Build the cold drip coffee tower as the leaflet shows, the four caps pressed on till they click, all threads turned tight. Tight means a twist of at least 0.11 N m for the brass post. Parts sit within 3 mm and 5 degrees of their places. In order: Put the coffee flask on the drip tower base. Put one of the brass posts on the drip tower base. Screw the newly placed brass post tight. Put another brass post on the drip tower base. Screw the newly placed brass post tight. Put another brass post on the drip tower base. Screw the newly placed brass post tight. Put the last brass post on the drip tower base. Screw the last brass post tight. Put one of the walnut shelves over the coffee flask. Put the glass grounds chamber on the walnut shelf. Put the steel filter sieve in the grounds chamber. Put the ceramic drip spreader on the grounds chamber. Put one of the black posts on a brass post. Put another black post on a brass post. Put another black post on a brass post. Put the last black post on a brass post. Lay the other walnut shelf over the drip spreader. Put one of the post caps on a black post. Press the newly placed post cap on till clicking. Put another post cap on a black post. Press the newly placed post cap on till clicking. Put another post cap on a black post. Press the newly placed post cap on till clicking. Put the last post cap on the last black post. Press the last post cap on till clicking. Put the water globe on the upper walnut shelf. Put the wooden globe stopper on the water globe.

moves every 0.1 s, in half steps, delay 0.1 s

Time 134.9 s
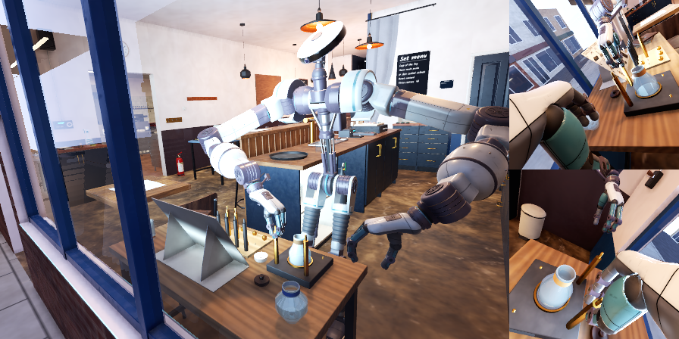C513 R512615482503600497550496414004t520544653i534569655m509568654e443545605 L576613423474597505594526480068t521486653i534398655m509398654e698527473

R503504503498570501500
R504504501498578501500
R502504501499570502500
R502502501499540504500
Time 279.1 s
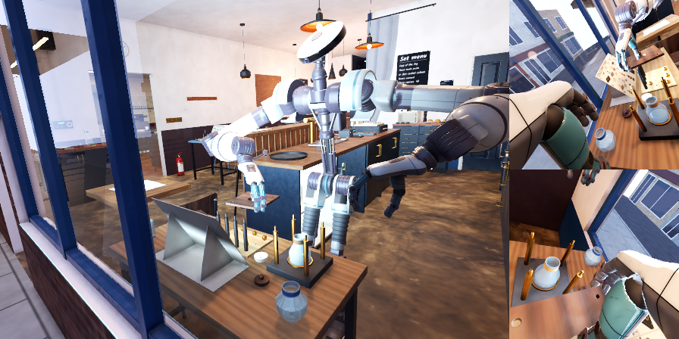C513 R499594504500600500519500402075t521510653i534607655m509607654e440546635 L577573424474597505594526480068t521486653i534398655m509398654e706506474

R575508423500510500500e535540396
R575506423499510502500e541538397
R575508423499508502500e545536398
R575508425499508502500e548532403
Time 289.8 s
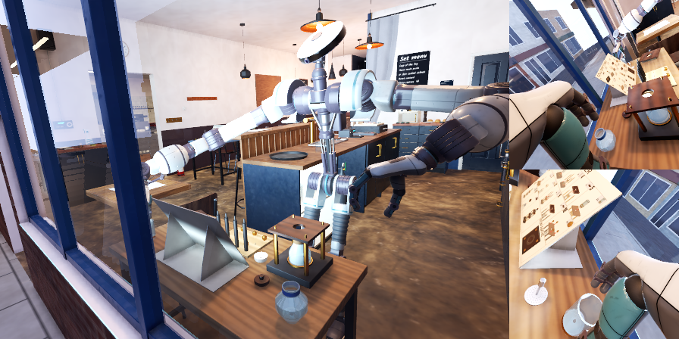C513 R359628564500600498514498401080t522507653i533608655m509608654e439541649 L577573424474596505594526480068t521486653i534398655m509398654e706506474

R500526500t500504500i500496500m500496500
R502514501t500504500
Rt500502500
Rt500508500i500495500m500496500
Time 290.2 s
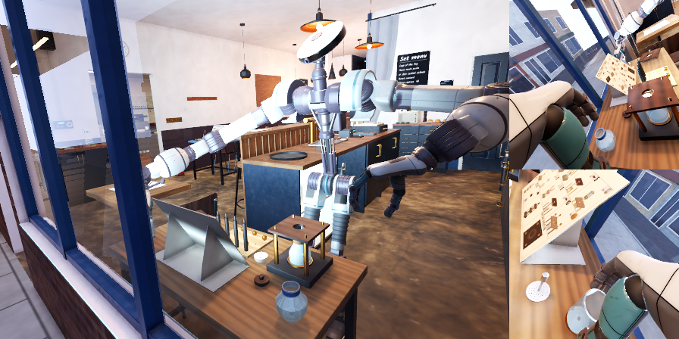C513 R359633564500600498514498401071t522511653i533603655m509604654e440544647 L577573424474596505594526480068t521486653i534398655m509398654e706506474

R500500500t500502500i500498500m500498500
Rt500504500i500496500m500495500
Rt500504500i500495500m500495500
Rm500495500
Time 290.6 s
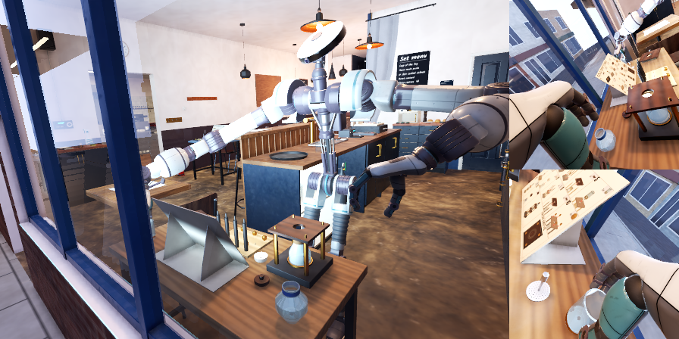C513 R359633564500600498514498401063t522516653i533600655m509600655e440544647 L577573424474596505594526480068t521486653i534398655m509398654e706506474

Rt500504500i500495500m500495500
Rt500504500i500495500m500495500
Ri500495500m500495500
Rt500499500i501500500m500495500
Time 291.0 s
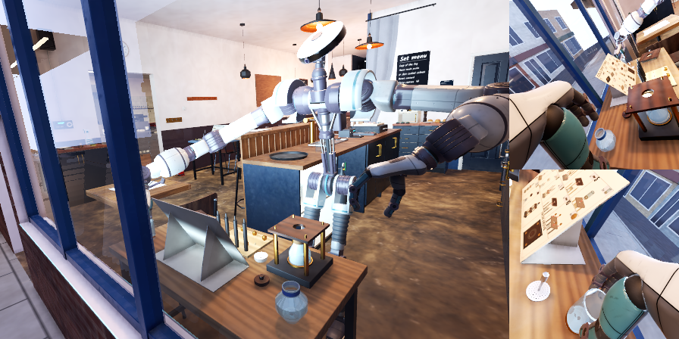C513 R359633564500600498514498401053t522520654i533593655m509594655e440544647 L577572424474596505594526480068t521486653i534398655m509398654e706506474

Rt500509499i500496499m500496499
Rt501520497i499492499m500493498
Rt502528494i499488498m500490496
Rm500489497
Rt502527494i499485497m500486496
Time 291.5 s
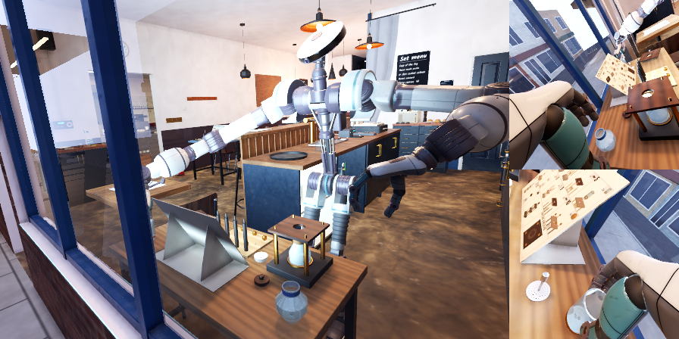C513 R359633564500600498514498401050t522522653i534592655m509592654e440544647 L577573424474596505594526480068t521486653i534398655m509398654e706506474

hold
hold
hold
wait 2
R500472500
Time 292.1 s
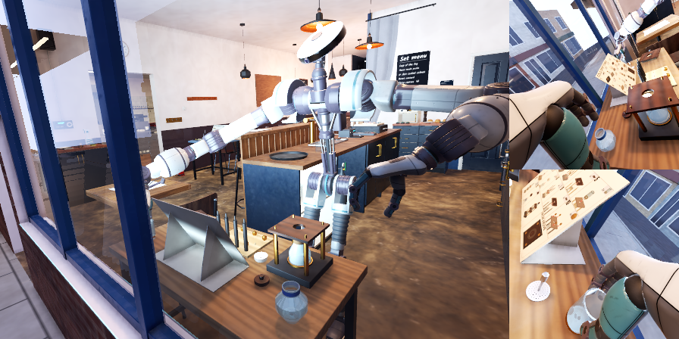C513 R359633564500600498514498401049t522522653i534592654m509592654e440544647 L577572424474596505594526480068t521486653i534398655m509398654e706506474

R500442500
R500412500e487458538
R502400501e487452540
R502392501e487452538
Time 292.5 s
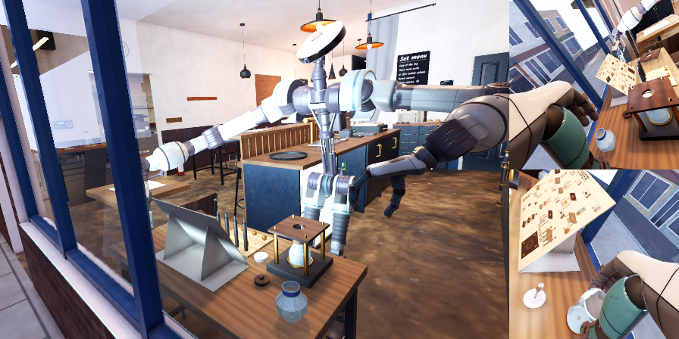C513 R359616564500600498514498401049t522522653i534592654m509592654e438536655 L577572424474596505594526480068t521486653i534398655m509398654e706506474

R507394498e491456533
R517398490e492458535
R533402484e496460538
R556422478
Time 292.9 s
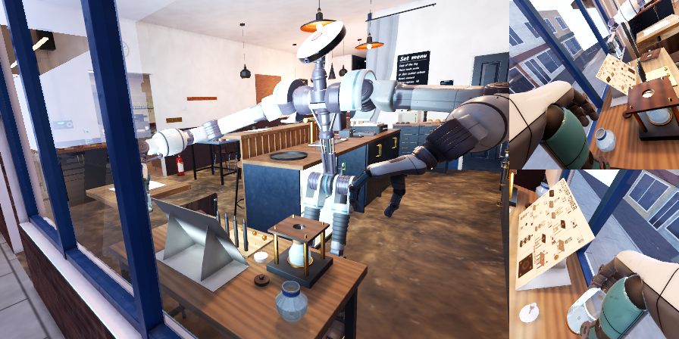C513 R361596562500600498514499401049t522522653i534592654m509592654e436529661 L577573424474596505594526480068t521486653i534398655m509398654e706506474

R569428467
R585456461
R593470457
R595474458
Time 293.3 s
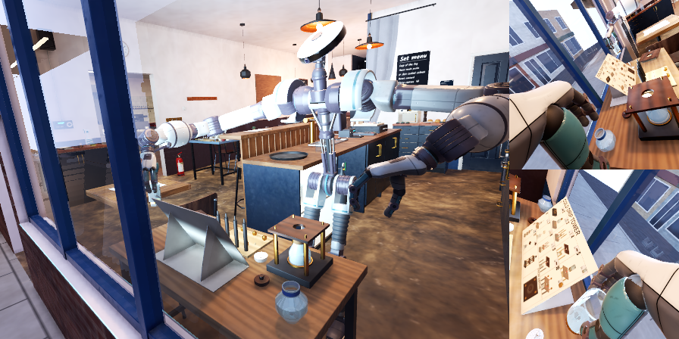C513 R380583554499600499514499401049t522522653i534592654m509592654e438523671 L577573424474596505594526480068t521486653i534398655m509398654e706506474

R595476458499498498500e502486517
R595480458e499488510
R595478458e501494504
R595476456e500496500
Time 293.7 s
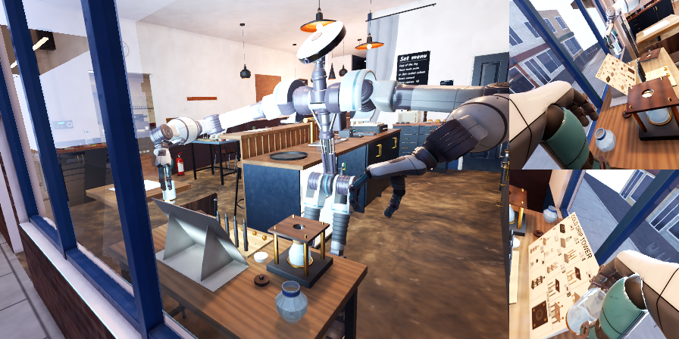C513 R398579546500600499515499401049t522522653i534592654m509592654e438520674 L577573424474596505594526480068t521486653i534398655m509398654e706506474

R595476456500498500500
R597482458
R595480458
R595482458499498498500
